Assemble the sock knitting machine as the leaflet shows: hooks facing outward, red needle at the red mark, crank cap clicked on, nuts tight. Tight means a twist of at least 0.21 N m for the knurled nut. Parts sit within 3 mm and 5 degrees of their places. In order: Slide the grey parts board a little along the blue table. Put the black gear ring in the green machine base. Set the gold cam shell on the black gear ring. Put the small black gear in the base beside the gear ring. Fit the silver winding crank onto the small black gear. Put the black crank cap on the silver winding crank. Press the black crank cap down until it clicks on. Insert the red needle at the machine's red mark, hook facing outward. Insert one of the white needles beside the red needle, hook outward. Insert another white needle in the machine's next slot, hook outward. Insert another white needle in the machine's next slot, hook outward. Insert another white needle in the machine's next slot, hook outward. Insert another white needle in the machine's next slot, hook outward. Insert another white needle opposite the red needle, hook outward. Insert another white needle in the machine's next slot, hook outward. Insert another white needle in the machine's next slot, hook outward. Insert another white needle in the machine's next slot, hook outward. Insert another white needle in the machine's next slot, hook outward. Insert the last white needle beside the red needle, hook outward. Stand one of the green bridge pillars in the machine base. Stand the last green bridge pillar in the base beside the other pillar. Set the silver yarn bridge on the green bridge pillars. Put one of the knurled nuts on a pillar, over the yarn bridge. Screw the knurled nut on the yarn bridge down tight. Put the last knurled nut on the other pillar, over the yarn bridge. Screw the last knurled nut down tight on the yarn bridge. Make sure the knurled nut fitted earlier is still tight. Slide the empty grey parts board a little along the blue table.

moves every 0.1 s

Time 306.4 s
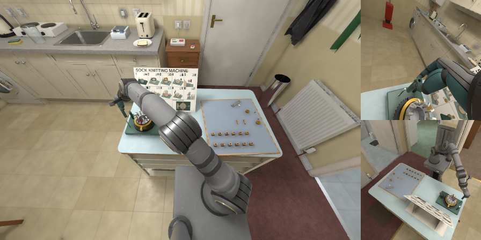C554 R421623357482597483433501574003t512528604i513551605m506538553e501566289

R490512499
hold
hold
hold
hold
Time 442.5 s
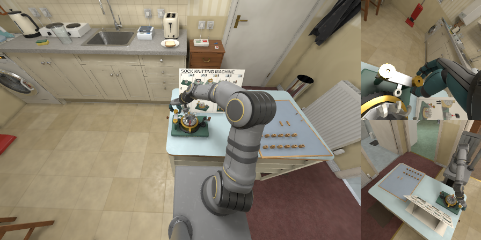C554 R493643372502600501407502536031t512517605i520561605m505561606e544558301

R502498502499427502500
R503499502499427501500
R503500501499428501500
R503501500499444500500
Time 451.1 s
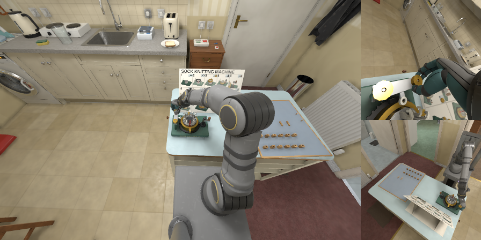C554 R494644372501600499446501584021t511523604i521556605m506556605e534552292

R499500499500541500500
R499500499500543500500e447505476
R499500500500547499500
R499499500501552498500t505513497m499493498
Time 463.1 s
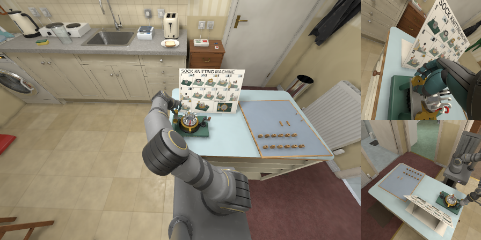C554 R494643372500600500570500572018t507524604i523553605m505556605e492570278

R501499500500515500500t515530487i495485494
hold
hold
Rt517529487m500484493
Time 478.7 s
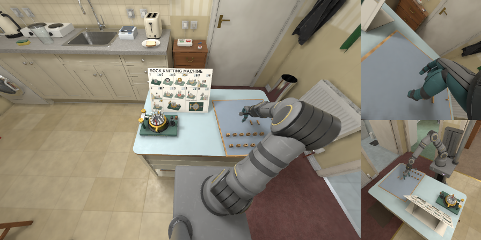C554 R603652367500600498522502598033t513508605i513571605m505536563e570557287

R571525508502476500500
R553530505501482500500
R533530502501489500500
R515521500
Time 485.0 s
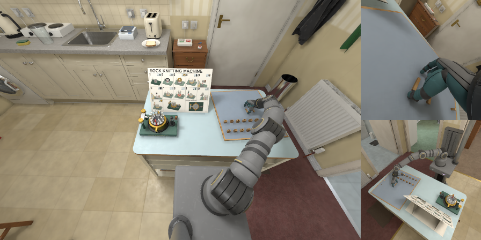C554 R624669397501600500497500600036t513507605i513575605m505536561e584600310

R500494500i500496501
R500484500i500496500
R498468496500502500500
R494452489500505500500
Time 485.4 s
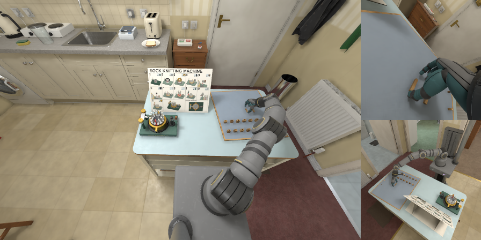C554 R624665397501600500497500600033t513508605i513571605m505536562e584597309

R487444479500509500500
R480444468500514500500
R477453463499516500500
R479464464499515501500
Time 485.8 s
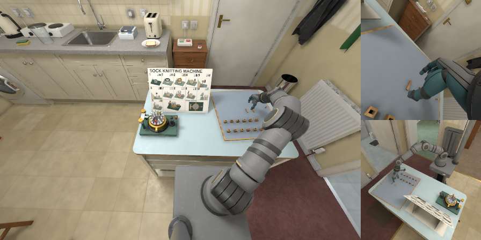C554 R618648389501600500510500599033t513508605i513571605m505536562e578573301

R485477474499511501500
R492488485
R497495494
hold
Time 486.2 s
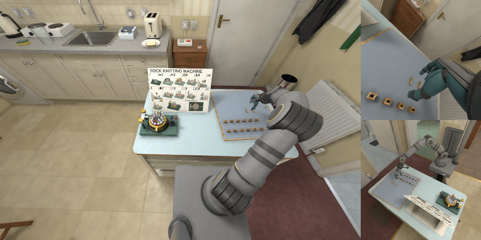C554 R615642382500600500520500598033t513508605i513571605m505536562e573564296

hold
R500500500500500500500
hold
hold
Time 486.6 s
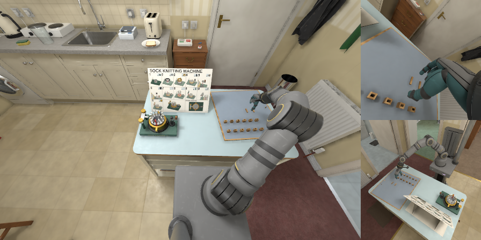C554 R615642382500600500520500598033t513508605i513571605m505536562e573564296

hold
hold
hold
hold
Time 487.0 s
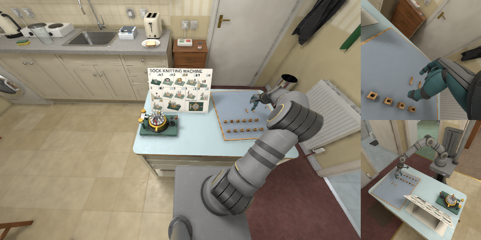C554 R615642382500600500520500598033t513508605i513571605m505536562e573564296

done
